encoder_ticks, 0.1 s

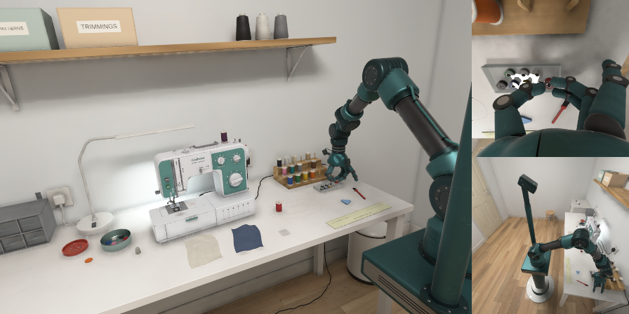R joints 11 46 95 0 39 79, 620 -118 26, 0 0 -100, 0 -100 0, 9, tips 0 -18 129, 35 87 141, 12 8 131, -12 10 131, -35 87 141. Camera -351 762 598, 89 -34 -32, -38 -92 -7
2177,2567,3130,2044,2493,2947,9,0,-18,129,35,87,141,12,8,131,-12,10,131,-35,87,141

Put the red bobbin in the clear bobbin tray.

2177,2575,3133,2044,2481,2946,0,0,-15,128,35,86,141,12,7,130,-12,7,129,-35,88,140
